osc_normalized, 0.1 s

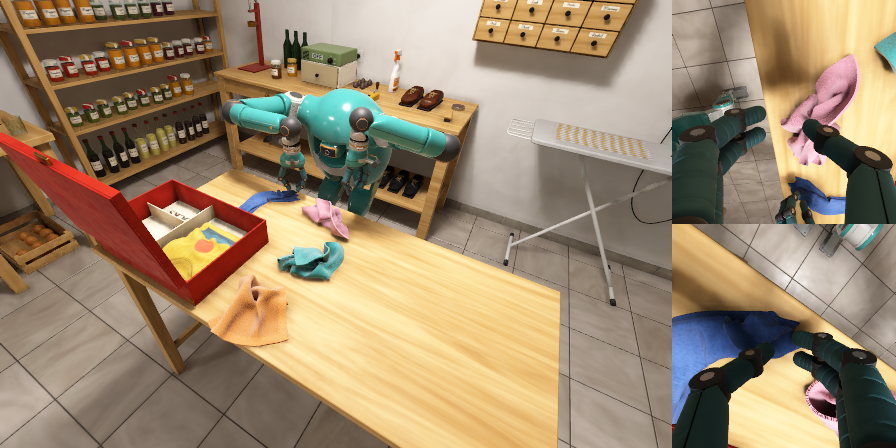R 446 17 52, -1 0 -100, -61 79 0, 17, tips 0 -18 146, 12 16 147, -12 16 147. L 443 273 139, -1 -1 -100, 99 -17 -1, 35, tips 0 27 145, 12 -25 147, -12 -26 147. Base. Camera 1271 660 714, -68 -37 -63, -51 86 5

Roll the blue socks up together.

[0.018, -0.029, 0.000, 0.000, 0.000, 0.000, 0.91, 0.000, 0.000, 0.000, 0.000, 0.000, 0.000, 0.000, 0.000, 0.000, 0.000, 0.000, 0.000, 0.000, 0.000, 0.000, 0.45, 0.000, 0.000, 0.000, 0.000, 0.000, 0.000, 0.000, 0.000, 0.000, 0.000, 0.000, 0.000]
